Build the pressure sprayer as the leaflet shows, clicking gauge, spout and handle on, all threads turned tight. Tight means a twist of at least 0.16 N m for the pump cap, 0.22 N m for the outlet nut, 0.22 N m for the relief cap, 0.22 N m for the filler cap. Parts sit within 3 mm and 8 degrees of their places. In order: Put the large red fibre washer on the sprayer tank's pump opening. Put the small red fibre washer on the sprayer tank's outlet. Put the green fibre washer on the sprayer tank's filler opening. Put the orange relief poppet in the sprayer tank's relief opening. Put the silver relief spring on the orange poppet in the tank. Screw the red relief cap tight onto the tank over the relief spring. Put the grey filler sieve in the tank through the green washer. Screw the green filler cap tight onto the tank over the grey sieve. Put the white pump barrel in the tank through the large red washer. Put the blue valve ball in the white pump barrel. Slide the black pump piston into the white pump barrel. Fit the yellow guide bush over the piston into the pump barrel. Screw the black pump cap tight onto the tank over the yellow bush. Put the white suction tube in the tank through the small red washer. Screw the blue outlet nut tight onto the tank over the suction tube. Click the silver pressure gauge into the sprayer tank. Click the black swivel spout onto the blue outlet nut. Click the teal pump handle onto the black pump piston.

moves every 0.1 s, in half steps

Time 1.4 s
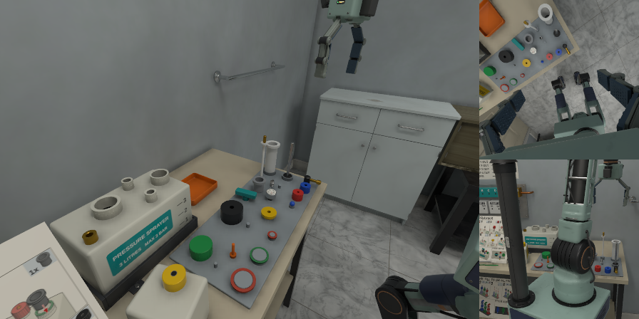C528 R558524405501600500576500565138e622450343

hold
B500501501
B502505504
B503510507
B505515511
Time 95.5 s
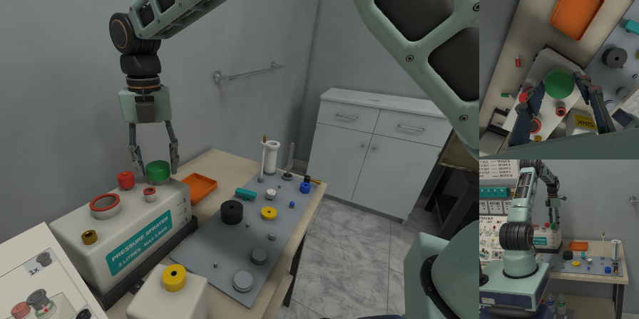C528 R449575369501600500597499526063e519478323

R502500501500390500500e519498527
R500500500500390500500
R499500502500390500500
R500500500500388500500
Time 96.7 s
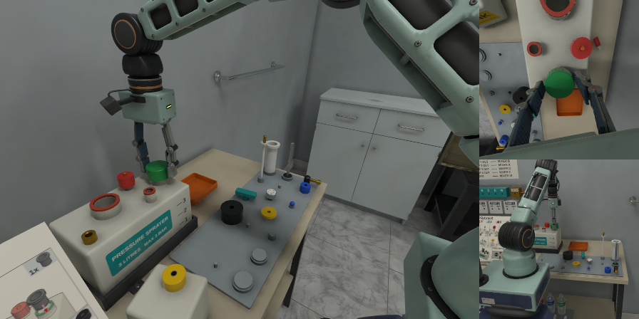C528 R449575369500600500402500521063e528479338

R500500500500438500500
R500500500500478500479
hold
hold
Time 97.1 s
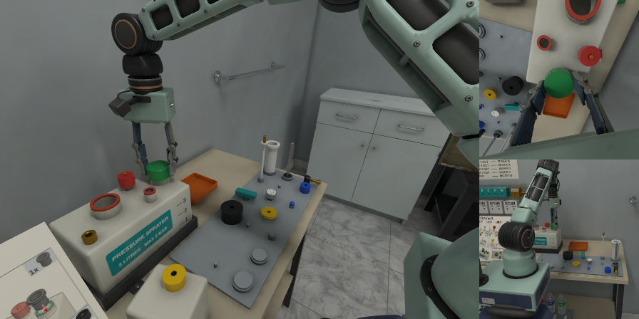C528 R449575369499600500400499502053e529480340

hold
hold
hold
R500500500500508500500
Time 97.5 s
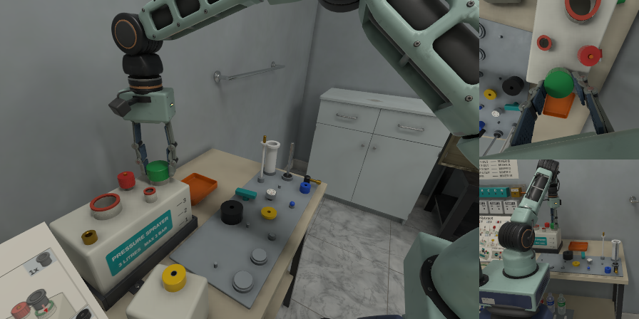C528 R449575369499600500400499503053e529480340

R500500500500548500500
R500500500500590500500
R500500500500608500500
R500500500500610500500
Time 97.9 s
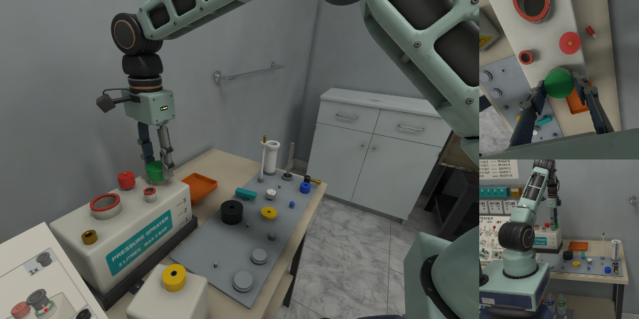C528 R449575369500600501417499556053e527479336

R498500499500614500500
R498500499500612500500
R498500499500612500500
R498500499500612500500
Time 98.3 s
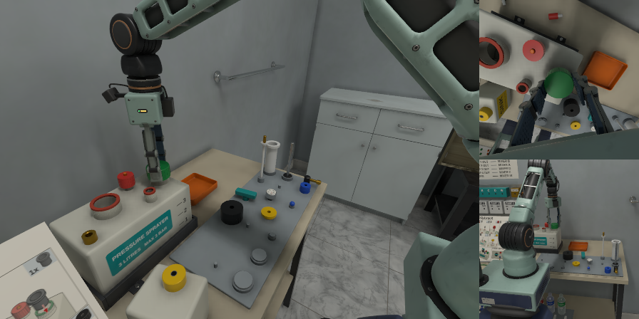C528 R449575369501600501499499600053e524478331

R498500499500612500500
R500500500497610501500
R500500500499612502500
R500500500500612500500
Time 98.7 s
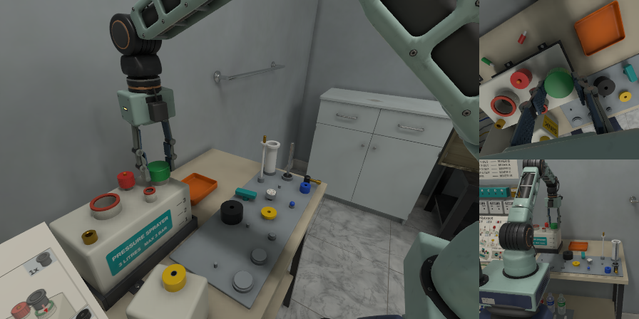C528 R449575369501600501567499574053e521477326

R500500500498612499500
R499500502498612499500
R500500500500612500500
R500500500500610500500
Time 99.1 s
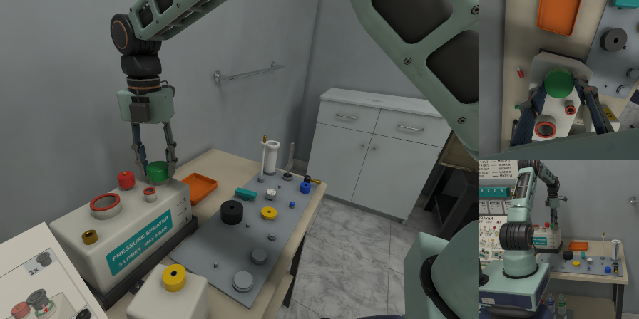C528 R449575369501600499600499497052e518478322

R500500500500610500500
R500500500500612500500
R500500500500610500500
R500500500500610500500
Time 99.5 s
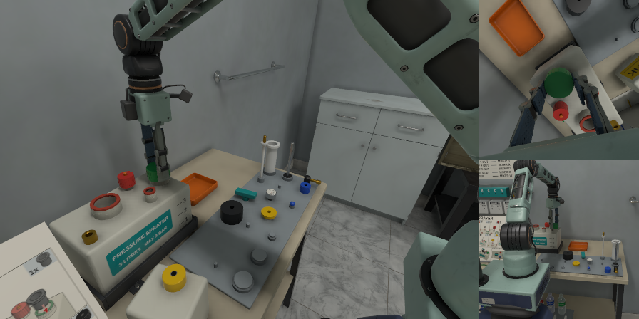C528 R449575369500600499563499423052e515479318

R500500500500612500500
R501500498500604500500
R501500498500562500500
R501500498498522499500
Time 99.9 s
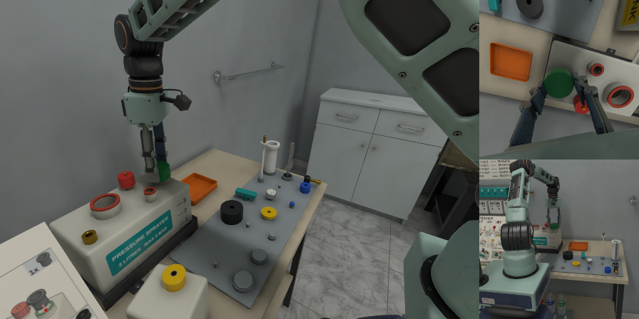C528 R449575369500600500498500400052e513480314

hold
hold
R500500500500500500510
hold
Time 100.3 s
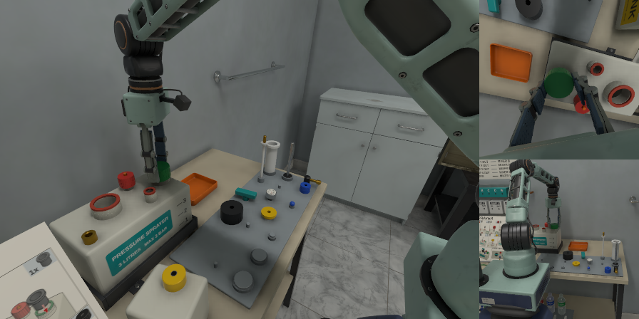C528 R449575369500600500497500400053e513480313

hold
hold
R500500500498492499500
R500500500500452500500
